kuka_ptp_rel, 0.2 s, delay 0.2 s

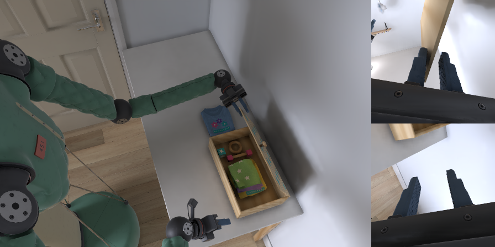R joints 37 72 -69 131 8 -59 -10, 642 -345 1027, 77 1 -64, 64 0 77, 40. L joints 29 4 -2 72 96 -83 76, 894 68 1055, 11 -99 5, 90 12 42, 19. Torso joints 891. Base. Camera 451 -537 2155, 14 49 -86, 96 -29 -1

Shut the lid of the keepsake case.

L: PTP_REL {A1 -0.04, A2 0.29, A3 -0.35, A4 -0.09, A5 0.30, A6 -1.40, A7 -2.10}
